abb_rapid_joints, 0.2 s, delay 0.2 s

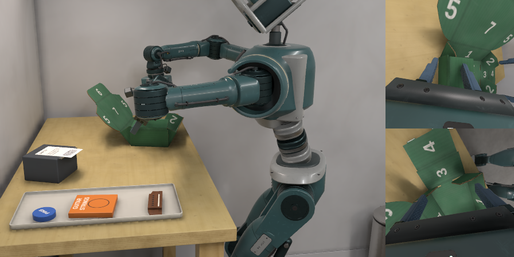R joints 99 32 -97 89 -78 93 -35, 484 -147 97, -10 -3 -99, -99 -2 10, 110. L joints 88 46 -94 123 -129 60 -84, 482 77 81, 57 -34 -75, -1 -91 41, 53. Torso joints 392. Base. Camera -158 1500 512, 28 -92 -27, -96 -29 0
T_ROB_R: MoveAbsJ [99.3,32.3,-96.8,88.5,-78.3,93.0,-35.4], vmax, fine, tool0;
T_ROB_R: g_MoveTo 109.9;
T_ROB_L: MoveAbsJ [87.6,45.5,-93.6,123.2,-128.6,60.1,-84.3], vmax, fine, tool0;
T_ROB_L: g_MoveTo 52.8;
Set_torso [391.8];
Set_base [0.0,0.0,0.0];

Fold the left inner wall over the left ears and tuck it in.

T_ROB_R: MoveAbsJ [97.9,32.5,-97.3,89.2,-79.3,91.8,-35.1], vmax, fine, tool0;
T_ROB_L: MoveAbsJ [87.5,45.1,-94.3,122.3,-128.0,60.6,-85.1], vmax, fine, tool0;
T_ROB_L: g_MoveTo 52.0;
Set_base [-0.1,0.0,0.0];
